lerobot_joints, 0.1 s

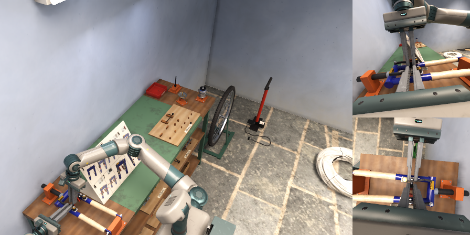R joints 105 15 -91 79 -72 85 -22, 663 18 130, 2 21 -98, 100 -7 1, 11. L joints 69 42 -65 88 -38 53 -69, 665 56 119, -1 -98 -20, -100 1 0, 11. Torso joints 577. Base. Camera -173 645 1568, 30 -69 -66, -89 -45 6
{"right_j1.pos": 105.3, "right_j2.pos": 15.5, "right_j3.pos": -90.6, "right_j4.pos": 78.8, "right_j5.pos": -72.2, "right_j6.pos": 84.9, "right_j7.pos": -22.2, "right_grip.pos": 8, "left_j1.pos": 69.4, "left_j2.pos": 42.1, "left_j3.pos": -65.2, "left_j4.pos": 88.2, "left_j5.pos": -37.9, "left_j6.pos": 53.2, "left_j7.pos": -68.8, "left_grip.pos": 9, "t1.pos": 576.6, "forward.pos": 0.0, "left.pos": 0.0, "turn_left.pos": 0.0}

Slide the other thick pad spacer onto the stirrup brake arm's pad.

{"right_j1.pos": 105.4, "right_j2.pos": 15.5, "right_j3.pos": -90.6, "right_j4.pos": 78.9, "right_j5.pos": -72.1, "right_j6.pos": 85.0, "right_j7.pos": -22.1, "right_grip.pos": 17, "left_j1.pos": 69.0, "left_j2.pos": 42.1, "left_j3.pos": -64.9, "left_j4.pos": 88.5, "left_j5.pos": -37.8, "left_j6.pos": 52.8, "left_j7.pos": -69.2, "left_grip.pos": 17, "t1.pos": 576.6, "forward.pos": 0.0, "left.pos": 0.0, "turn_left.pos": 0.0}
